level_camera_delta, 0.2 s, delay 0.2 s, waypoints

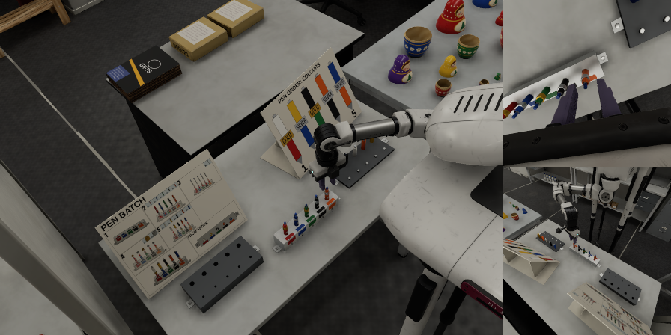R 91 1232 927, 0 100 1, 88 0 48, 30. Base. Camera 1362, -10 77 63, 99 13 0

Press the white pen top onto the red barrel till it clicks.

R540450560500500500500 B500500500
